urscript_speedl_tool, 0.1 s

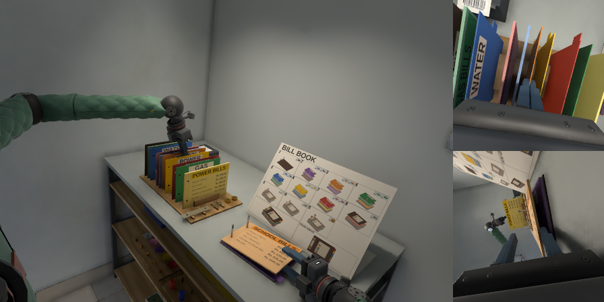R 229 554 630, -52 15 84, 11 99 -11, 48. L -127 449 1087, 25 95 18, 65 -3 -76, 1. Base. Camera 605, 4 36 93, 99 -10 0

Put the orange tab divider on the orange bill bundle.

speedl(in_tool([0.017, -0.029, -0.142, 0.00, 0.00, 0.00]), a=5) # right
rq_move(144) # right
speedl(in_tool([0.062, 0.010, -0.184, 0.00, 0.00, 0.00]), a=5) # left
rq_move(254) # left
set_base([0.000, 0.000, 0.00])
